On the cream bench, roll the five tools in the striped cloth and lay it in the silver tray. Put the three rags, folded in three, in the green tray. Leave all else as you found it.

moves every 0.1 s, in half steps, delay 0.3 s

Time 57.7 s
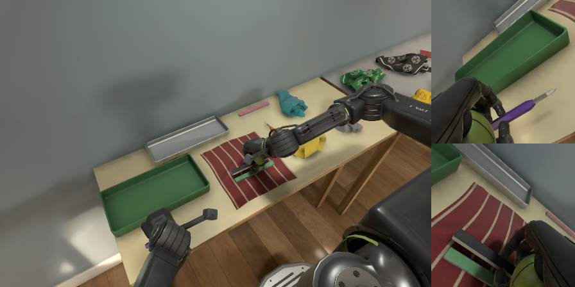C548 R531681387500600500449500586006t517529606i518556608m506544564r490542558l479541552e614620396 L470673321500600500554500416001t517465606i518443609m506456565r490458557l478459552e476600228

R504512499502498501500e500500500
R504510499
R504506499
R504504499
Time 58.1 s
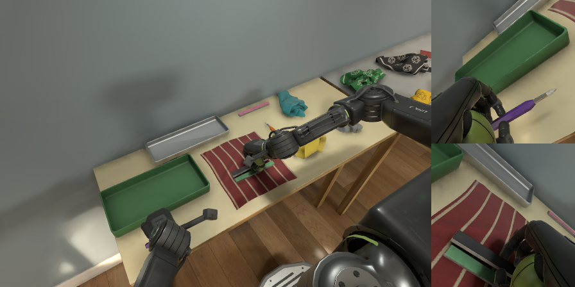C548 R531683387500600500448500585006t517529607i519556608m506544564r490542558l479541552e615621396 L470673321500600500554500416001t517465606i518443609m506456565r490458557l478459552e476600228

R503502499500498500500
hold
hold
hold
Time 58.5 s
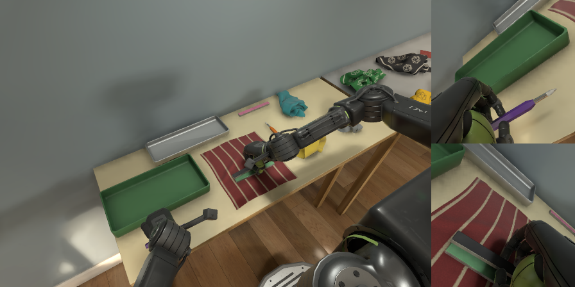C548 R532685387500600500447500585006t517529607i519556608m506544564r490542558l479541552e615621396 L470673321500600500554500416001t517465606i518443609m506456565r490458557l478459552e476600228

Ri501497499
Rt500500501i500499500
Rt500498500i500502500
Rt499495500i499504499
Rt499492499i498513499m500500502r500500502l500500502
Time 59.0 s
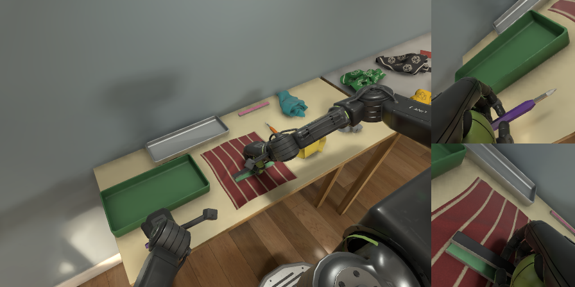C548 R532685387500600501447500585006t517529606i519556608m506544564r490542558l479541552e615621396 L470673321500600500554500416001t517465606i518443609m506456565r490458557l478459552e476600228

Rt500494500m500499506l500498503
Rt501500500i499508500m500500506r500499506l501497503
Rt501503500i500502500m500500506l501498503
Rm500500504r500499505 Lt500496499i501505497
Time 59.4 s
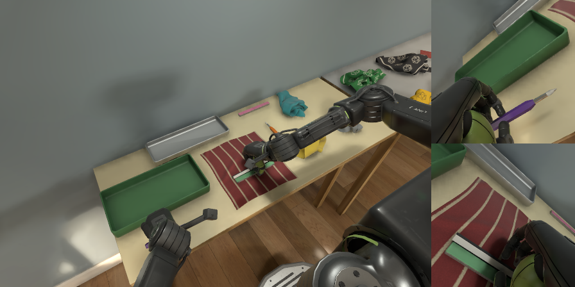C548 R532685387500600501447500585011t516525607i518559608m506544565r490542558l479541552e615621396 L470673321500600500554500416001t517465606i518443609m506456565r490458557l478459552e476600228

Rl500500502
Rm500500502
Rr500500501l500500501
Rl500501501
